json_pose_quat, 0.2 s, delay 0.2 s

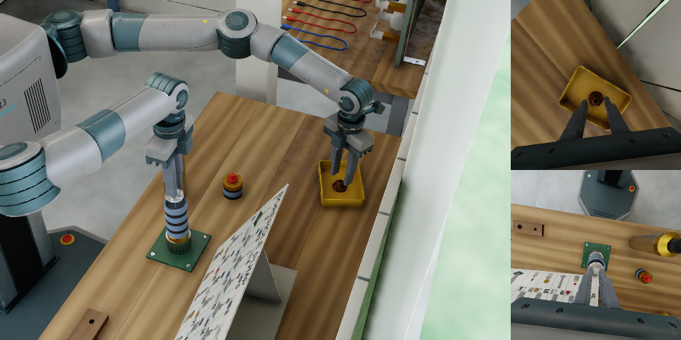R 522 22 210, 0 0 -100, -11 99 0, 16. L 790 400 49, 0 0 -100, 92 -40 0, 39. Base. Camera 1119 -796 1221, -32 65 -69, 89 46 2
{"right": {"position": [0.522, 0.022, 0.210], "rotation": [0.002, 0.057, -0.998, 0.000], "gripper": 0.016}, "left": {"position": [0.790, 0.400, 0.049], "rotation": [0.001, 0.837, 0.547, -0.003], "gripper": 0.039}, "base": [0.000, 0.000, 0.000]}

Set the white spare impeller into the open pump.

{"right": {"position": [0.522, 0.022, 0.175], "rotation": [0.000, 0.057, -0.998, -0.001], "gripper": 0.000}, "left": {"position": [0.751, 0.374, 0.109], "gripper": 0.079}}
